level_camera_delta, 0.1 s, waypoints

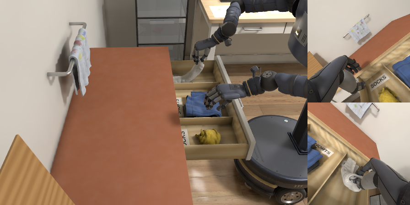R 236 807 1328, -17 99 0, -99 -17 -3, 0, tips 18 38 125, 22 54 127, 9 53 127, -12 47 122, -28 49 109. L 234 728 875, -42 91 2, 90 42 -5, 36, tips 15 -22 124, 21 -72 125, 4 -72 125, -12 -72 122, -28 -74 109. Base. Camera 1550, 0 63 77, 100 0 0

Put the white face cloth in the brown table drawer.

R515519500500500496499t503544475i497472486m496485492r500500500l500501500 L500500500t500501500i500500500m499500500r500500500l500500500 B500500500
